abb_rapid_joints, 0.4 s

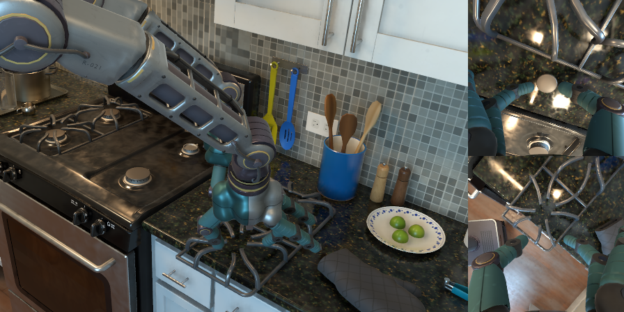R joints -11 63 -5 72 8 41 7, 847 74 129, 8 36 -93, 100 -8 5, 89, tips 0 -60 232, 37 164 207, 0 58 235, -37 164 207. L joints 14 65 -7 60 -17 47 60, 857 425 24, 6 2 -100, -41 -91 -4, 56, tips 0 44 216, 37 -164 207, 0 -40 219, -37 -164 207. Torso joints 275. Camera 638 -855 877, 16 86 -48, 99 -15 6
T_ROB_R: MoveAbsJ [-11.5,63.1,-5.3,71.7,7.8,40.6,6.8], vmax, fine, tool0;
T_ROB_R: g_MoveTo 89.2;
T_ROB_R: Set_thumb [0.0,-59.9,232.1];
T_ROB_R: Set_index [36.8,164.3,206.6];
T_ROB_R: Set_middle [0.0,57.6,234.8];
T_ROB_R: Set_ring [-36.8,163.6,206.8];
T_ROB_L: MoveAbsJ [14.2,65.0,-7.0,59.8,-17.5,46.9,59.8], vmax, fine, tool0;
T_ROB_L: g_MoveTo 55.9;
T_ROB_L: Set_thumb [0.0,43.8,216.4];
T_ROB_L: Set_index [36.8,-164.0,206.6];
T_ROB_L: Set_middle [0.0,-40.5,218.7];
T_ROB_L: Set_ring [-36.8,-164.0,206.6];
Set_torso [275.2];

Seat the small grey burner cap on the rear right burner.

T_ROB_R: MoveAbsJ [-11.5,63.2,-5.3,71.5,7.8,40.7,6.8], vmax, fine, tool0;
T_ROB_R: g_MoveTo 89.7;
T_ROB_R: Set_thumb [0.0,-60.0,232.1];
T_ROB_R: Set_index [36.9,163.3,207.2];
T_ROB_R: Set_middle [0.0,57.9,234.8];
T_ROB_R: Set_ring [-36.9,163.2,206.8];
T_ROB_L: MoveAbsJ [14.4,65.8,-7.3,60.1,-17.6,45.1,59.8], vmax, fine, tool0;
T_ROB_L: g_MoveTo 49.5;
T_ROB_L: Set_thumb [0.0,38.3,210.4];
T_ROB_L: Set_index [36.9,-164.0,206.5];
T_ROB_L: Set_middle [0.0,-35.5,212.2];
T_ROB_L: Set_ring [-36.9,-164.0,206.5];
